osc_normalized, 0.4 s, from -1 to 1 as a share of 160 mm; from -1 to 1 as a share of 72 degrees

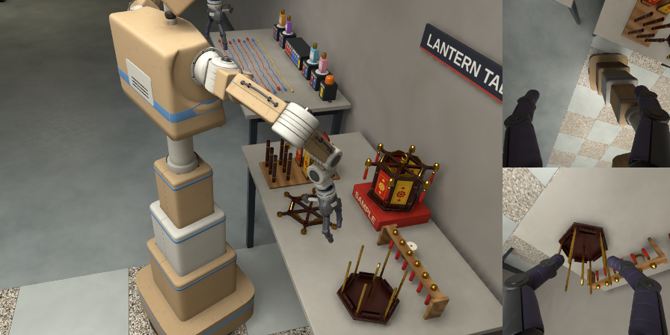R 221 -631 253, 13 -30 -94, 92 40 0, 58, tips 0 -38 146, 0 37 147. L 352 279 572, 0 0 -100, 0 -100 0, 126, tips 0 75 146, 0 -74 147. Base. Camera -564 -1192 1231, 48 62 -62, 80 -59 2

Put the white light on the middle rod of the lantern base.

[-0.002, -0.007, -0.069, -0.005, -0.004, -0.029, 0.02, 0.000, 0.000, 0.000, 0.000, 0.000, 0.000, -0.003, 0.002, 0.001, 0.000, 0.000, 0.000, -1.00, 0.000, 0.000, 0.000, 0.000, 0.000, 0.000, 0.000, 0.000, 0.000]
